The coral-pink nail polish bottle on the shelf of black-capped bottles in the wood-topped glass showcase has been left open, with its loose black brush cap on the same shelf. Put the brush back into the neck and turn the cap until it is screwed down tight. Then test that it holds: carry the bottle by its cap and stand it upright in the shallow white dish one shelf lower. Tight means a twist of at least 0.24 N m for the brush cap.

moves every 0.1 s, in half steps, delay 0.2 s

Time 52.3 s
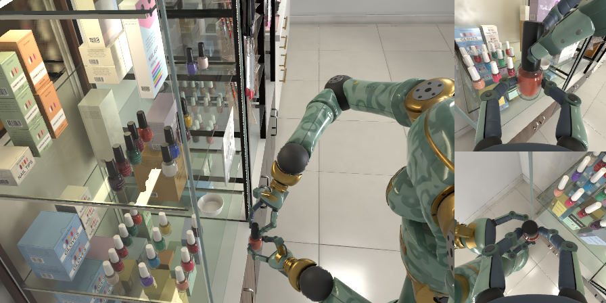C538 R501674409451576458435500576016t500487597i500513597e558633478 L500684408436514575576500565020t500514596i500484596e577678335

R502498499t500512494i500481491
Rt500515493i500477488
Ri500479489
Rt500512495i500483492
R501498496t500504499i500494498
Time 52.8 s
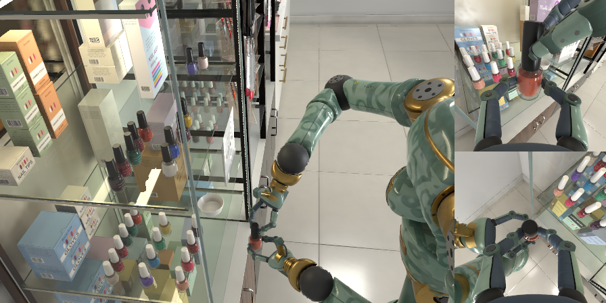C538 R501674409451576458435500576012t500489596i500511596e558633478 L500684408436514575576500565020t500514596i500484596e577678335

Rt500499500i500501500
Rt500497500i500503500
Rt500496500i500504500
hold
hold
Rt500499500
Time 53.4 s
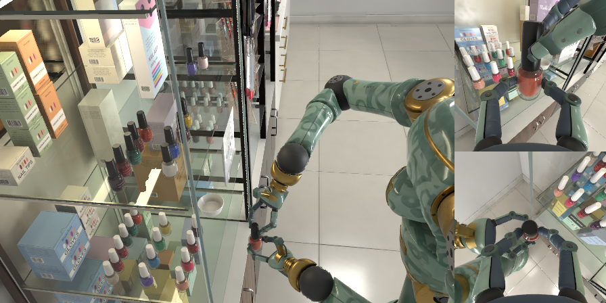C538 R500673409451576458435500576018t500486596i500514597e558633478 L500684408436514575576500565020t500514596i500484596e577678335

Rt500499500
R501498496
hold
R501498496
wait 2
Rt500505500i500495500
hold
Rt500505500i500495500
Rt500504500i500499500
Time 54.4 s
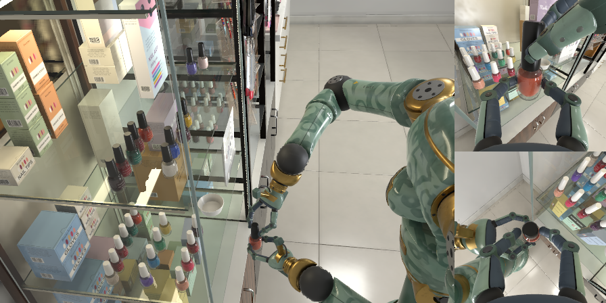C538 R500673409451576458435500576018t500486597i500514597e558633478 L500684408436514575576500565020t500514596i500484596e577678335

Rt500506498i500491497
Rt500511495i500482492
Rt500515492i500476487
hold
Rt500515493i500477488
